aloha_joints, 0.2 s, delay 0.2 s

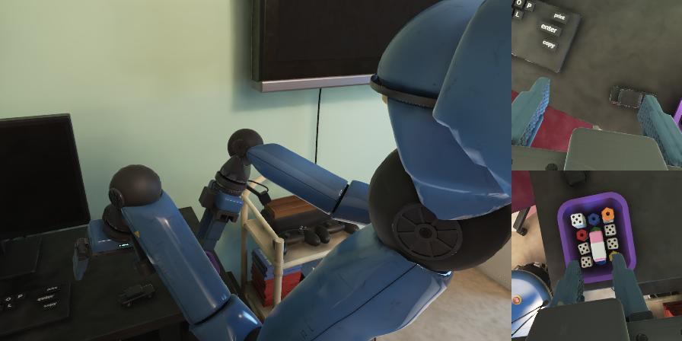R joints -43 54 56 18 -92 -44, 539 302 817, 0 42 -91, 100 0 0, 32. L joints 34 22 119 0 -110 -25, 504 502 834, 42 28 -87, 21 -96 -21, 94. Torso joints 468. Camera -106 469 1282, 83 -37 -41, -40 -92 1
[0.595, 0.377, 2.069, 0.003, -1.922, -0.428, 1.00, -0.746, 0.937, 0.983, 0.313, -1.614, -0.763, 0.34, 0.468]

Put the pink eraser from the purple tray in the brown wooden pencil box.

[0.594, 0.376, 2.070, 0.002, -1.923, -0.427, 1.00, -0.745, 0.938, 0.980, 0.313, -1.613, -0.764, 0.34, 0.463]
